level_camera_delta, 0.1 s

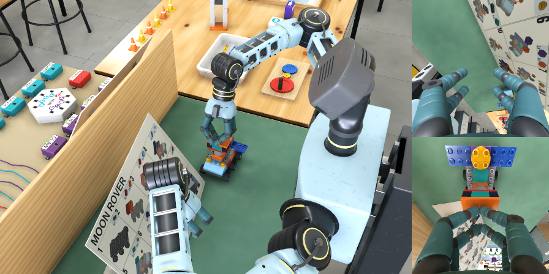R 5 925 915, -14 94 -30, 91 1 -41, 0, tips 18 -8 128, 19 5 127, -19 6 128, -19 -6 128. L -61 879 606, 17 97 20, -75 -1 67, 43, tips 19 30 131, 19 -29 131, -19 -30 131, -19 30 131. Base. Camera 1973, -2 71 71, 100 3 0

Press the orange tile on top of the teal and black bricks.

R501495501498500500500t500499501i500501501m500499500r500500501 L499500501500500500501t500500500i500500500m500501500r500500500 B500500500
